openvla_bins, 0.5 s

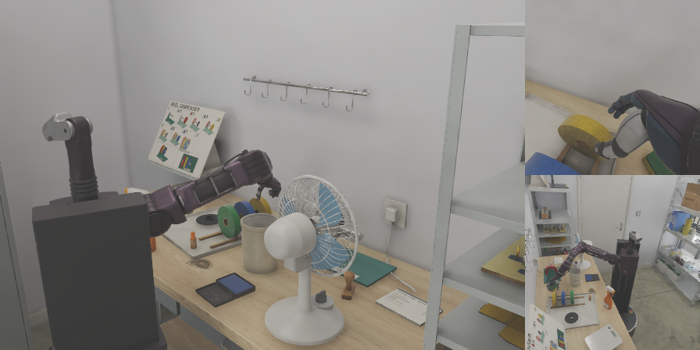R 13 77 1844, -24 76 61, 81 -19 55, 50, tips 13 8 104, 20 70 106, 6 70 106, -9 34 55, -18 33 50. Base. Camera 783, -1 -95 -31

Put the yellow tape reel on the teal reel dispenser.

121 147 142 129 125 127 105 128 135 128 128 121 128 128 119 128 128 128 128 128 128 128 128 128 128
